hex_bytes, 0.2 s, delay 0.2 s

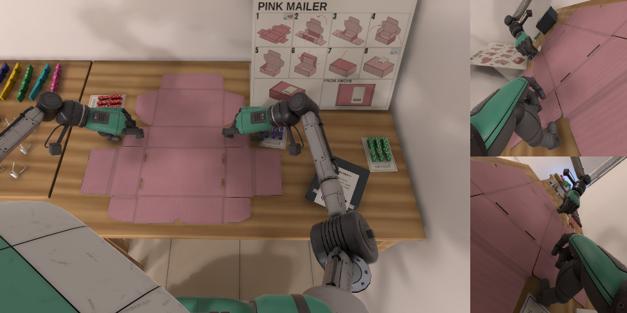R 15 768 489, -24 96 18, -97 -23 -4, 31, tips 16 15 107, 16 79 107, 6 44 75, -10 41 66, -21 39 60. L -305 773 491, 23 96 17, -97 22 5, 30, tips 16 -16 107, 16 -79 107, 6 -44 75, -10 -41 66, -21 -39 60. Base. Camera 781, 0 87 49, 100 0 0

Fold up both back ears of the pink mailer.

80289C81C800800800AE7800800800800800800800800800800800800800800800804768814800800800AF28008008008008008008008008008008008008008008007FB801801
